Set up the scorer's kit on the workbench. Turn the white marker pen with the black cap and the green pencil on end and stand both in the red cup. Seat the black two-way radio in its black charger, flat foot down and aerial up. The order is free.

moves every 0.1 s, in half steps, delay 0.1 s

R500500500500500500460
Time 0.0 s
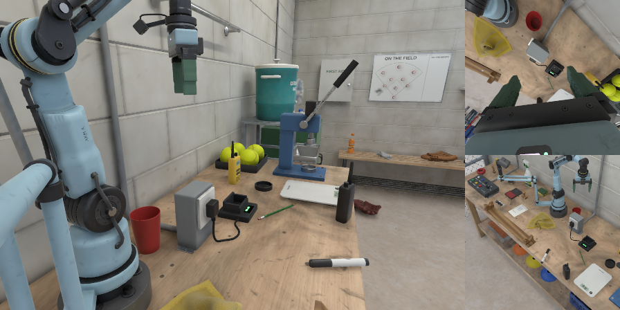C516 R468507405500600500461500592094

R512512495500502497460
R527530488502504493460
R548552478502506487500
R564568472504508483460
R572578466504510480463
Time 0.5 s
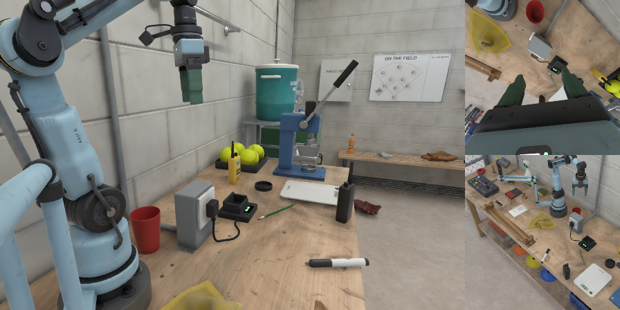C516 R476515402507600501464501593058

R577582465505510479500
R577582465505510479500
R578582464505510479500
R577580465502510479500
R577580465502510479500
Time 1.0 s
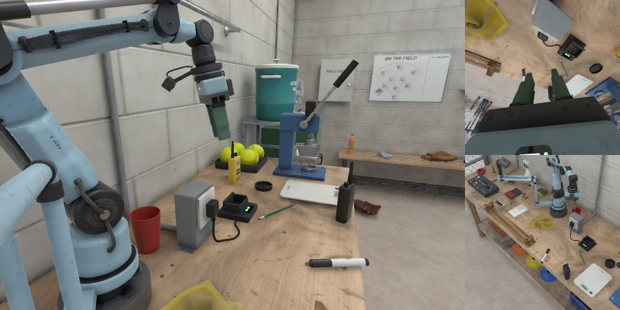C516 R496537392525597504473503596036

R577580465502512479500
R577580465505512479500
R577580465505510479500
R575580464504510480500
R574580465504510480500
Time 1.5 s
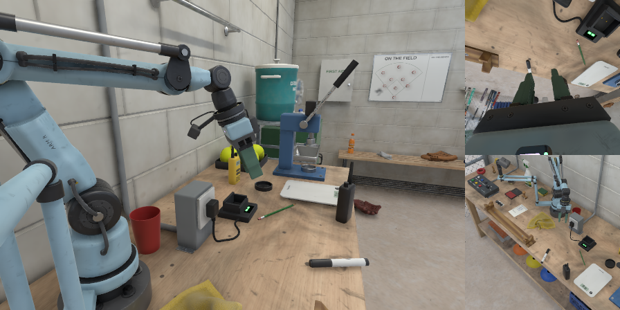C516 R513555385540592505482503598036

R575580467504510480500
R575580467505510479500
R575580467505510479500
R575582467504510478500
R574582468502510479500
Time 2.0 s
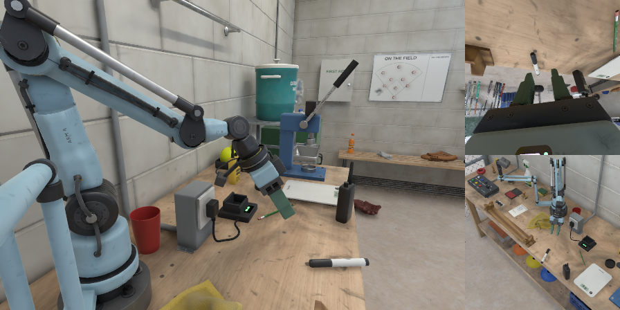C516 R531574376555583504490502599036

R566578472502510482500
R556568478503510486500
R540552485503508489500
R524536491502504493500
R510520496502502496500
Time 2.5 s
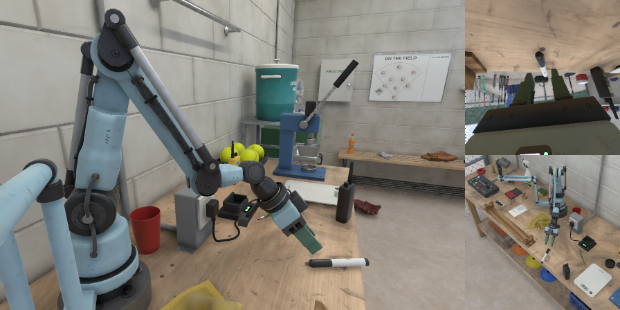C516 R543589371565576502497500600036

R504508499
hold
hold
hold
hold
